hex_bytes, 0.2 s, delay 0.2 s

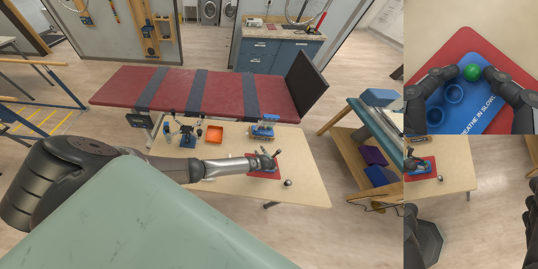R 583 275 -72, 22 73 64, 96 -7 -25, 126, tips 0 -75 145, 23 74 147, 0 74 147, -23 74 147. L 425 774 360, 57 74 36, 50 3 -87, 27, tips 0 23 145, 23 -101 131, 0 -21 146, -23 -101 131. Base. Head 32 53. Camera 1592, 0 80 59, 100 0 0

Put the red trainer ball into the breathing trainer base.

80080080080080080000080080080080080080080080080080080080087D7D271781D7FB7E2BF880080C8008008008008007EE807800800800800800800800800
